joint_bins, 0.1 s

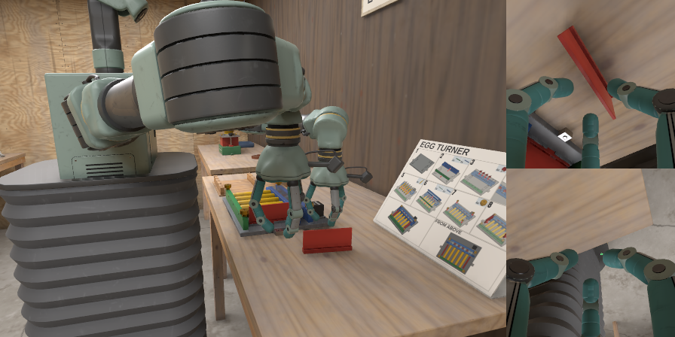R joints 107 67 -103 135 -116 105 -3, 340 -297 166, 0 1 -100, -80 -59 -1, 30, tips 0 -23 147, 20 12 147, -20 12 147. L joints 85 -6 -89 62 -130 108 -63, 528 -101 90, 0 1 -100, -12 -99 -1, 40, tips 0 28 147, 24 -14 147, -24 -14 146. Torso joints 410. Base. Camera 170 -808 387, 22 95 -21, 97 -23 -2

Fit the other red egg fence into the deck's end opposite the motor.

128 129 128 128 128 128 127 54 128 128 128 128 128 128 128 128 128 128 128 128 128 128 128 128 71 128 128 128 128 128 128 128 128 128 128 128 128 128
